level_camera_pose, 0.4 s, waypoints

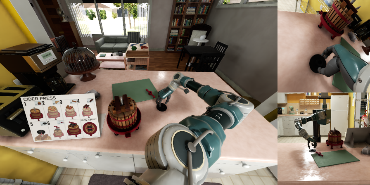R 187 545 484, 0 100 -1, -94 0 -34, 43, tips 15 18 124, 24 76 126, 6 76 125, -10 41 66, -21 40 59. Base. Head -61 41. Camera 592, 0 66 75, 100 0 0
R547636371500600499406500466043t500500500i500500500m500500500r500500500l500500500 B500500500 E500500

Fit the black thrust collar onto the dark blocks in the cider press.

R546640371500600499405499467042t500502500i500499500m500499500r500500499 B501500500
